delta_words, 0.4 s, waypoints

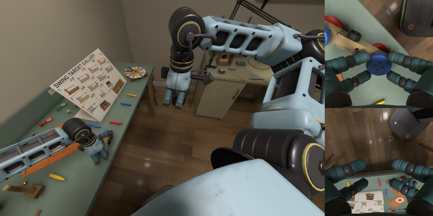R 49 302 283, 0 100 0, -31 0 -95, 35, tips 19 -26 110, 19 26 110, -19 26 110, -19 -26 110. L -297 583 203, 0 100 0, 54 0 -84, 24, tips 19 20 109, 19 -20 108, -19 -21 109, -19 20 108. Base. Head -32 50. Camera 619, 0 77 64, 100 0 0

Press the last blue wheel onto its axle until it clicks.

R right 0 tipaway 0 open 1t500500499i500500499m500500500r500499500 L up 10 open 2t500501500i500499500m500500500r500501500 B500500500
